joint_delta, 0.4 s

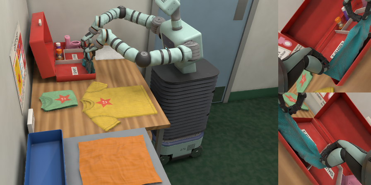R joints 100 71 -73 96 92 -74 70, 658 -228 896, 0 0 -100, 100 9 0, 1, tips 12 35 102, 17 47 104, 4 49 104. L joints 100 25 -56 70 79 -93 75, 674 -45 896, 1 0 -100, -97 26 -1, 0, tips 13 -36 103, 18 -47 105, 3 -45 104. Torso joints 120. Base. Camera 985 1469 1671, -34 -77 -55, -93 36 7

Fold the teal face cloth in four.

R475540492619455497592499t502506498i500495498m500498499 L455547484649502452604500t501492497i499508497m500502499 B500500500
